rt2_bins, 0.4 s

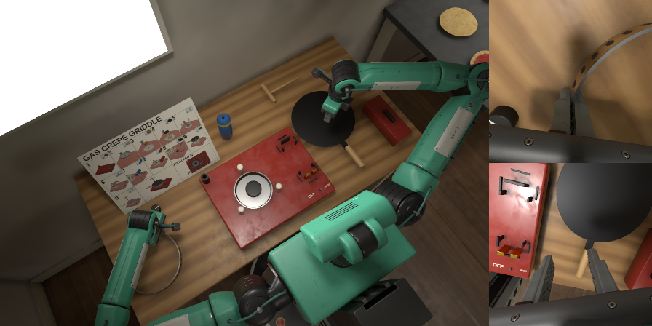R 428 -278 252, 0 -1 -100, 42 -91 1, 42. L 443 424 18, -1 -1 -100, -71 70 0, 3. Base. Camera 74 235 1280, 33 -16 -93, -52 -85 -4

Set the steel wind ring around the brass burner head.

0 128 128 128 128 128 128 158 129 111 166 128 129 143 255 128 128 128
